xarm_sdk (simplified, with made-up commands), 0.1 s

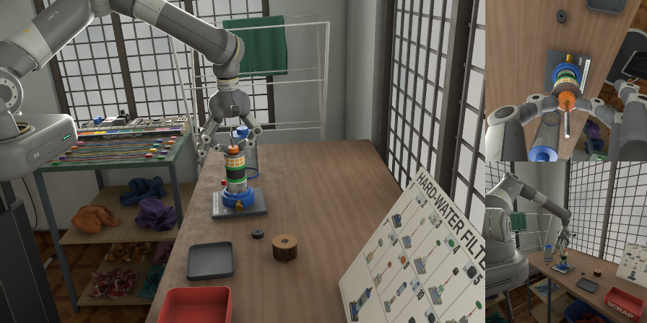R 574 238 1016, 0 0 -100, -94 -34 0, 24, tips 0 -24 157, 30 95 176, 0 23 160, -30 94 176. Base. Camera 844 -839 1437, -21 90 -38, 98 19 -8
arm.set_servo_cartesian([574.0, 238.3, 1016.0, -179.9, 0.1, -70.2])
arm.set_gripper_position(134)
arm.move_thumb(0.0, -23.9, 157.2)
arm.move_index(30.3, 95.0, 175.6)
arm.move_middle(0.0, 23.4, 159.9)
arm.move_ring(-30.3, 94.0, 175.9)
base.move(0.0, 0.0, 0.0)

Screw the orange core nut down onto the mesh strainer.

arm.set_servo_cartesian([575.0, 238.7, 1015.9, -180.0, 0.0, -69.6])
arm.set_gripper_position(56)
arm.move_thumb(0.0, -22.9, 156.2)
arm.move_middle(0.0, 20.4, 158.8)
arm.move_ring(-30.3, 94.0, 175.8)
